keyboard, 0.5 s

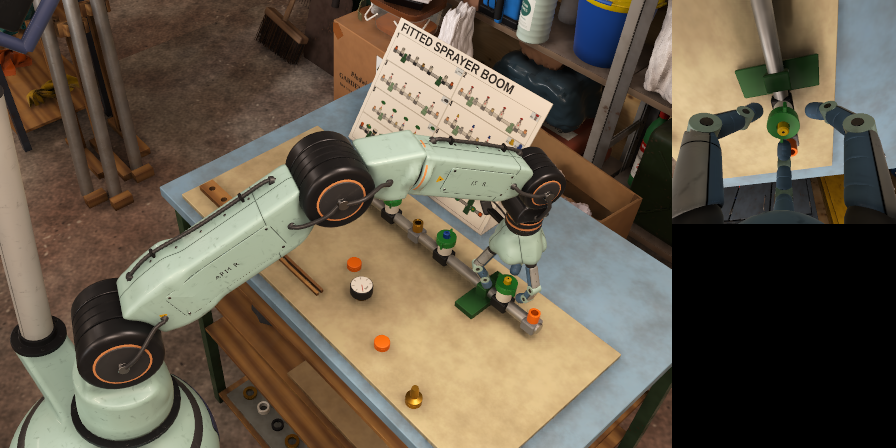R 310 1013 858, 0 100 0, 100 0 -1, 55, tips 0 -35 146, 31 18 147, -31 18 146. Base. Camera 1104, 0 71 70, 100 0 0

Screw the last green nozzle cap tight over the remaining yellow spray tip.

> w1 q59 x1
